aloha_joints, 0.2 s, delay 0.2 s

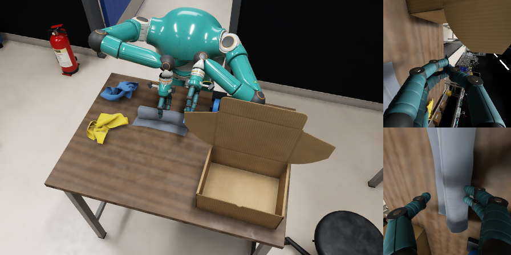R joints 140 47 -89 117 -91 80 101, 464 -2 71, 37 -1 -93, -93 0 -37, 64, tips 0 -41 146, 12 40 147, -12 40 147. L joints 93 55 -35 144 -151 115 69, 524 137 194, 93 0 -38, 38 -6 92, 0, tips 0 2 145, 12 -6 147, -12 -2 146. Torso joints 352. Base. Camera 1329 351 1184, -58 -14 -80, -25 97 1
[1.618, 0.954, -0.608, 2.511, -2.639, 2.009, 1.208, 0.00, 0.000, 0.002, 0.145, 0.012, -0.006, 0.147, -0.012, -0.002, 0.146, 2.440, 0.813, -1.561, 2.044, -1.596, 1.401, 1.762, 0.51, 0.000, -0.041, 0.146, 0.012, 0.040, 0.147, -0.012, 0.040, 0.147, 0.352, 0.000, 0.000, 0.000]

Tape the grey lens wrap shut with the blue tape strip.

[1.617, 0.954, -0.608, 2.511, -2.639, 2.008, 1.208, 0.00, 0.000, -0.012, 0.138, 0.012, 0.007, 0.142, -0.012, 0.007, 0.142, 2.429, 0.816, -1.562, 1.999, -1.598, 1.398, 1.712, 0.51, 0.000, -0.042, 0.146, 0.012, 0.040, 0.147, -0.012, 0.040, 0.147, 0.352, 0.000, 0.000, 0.000]
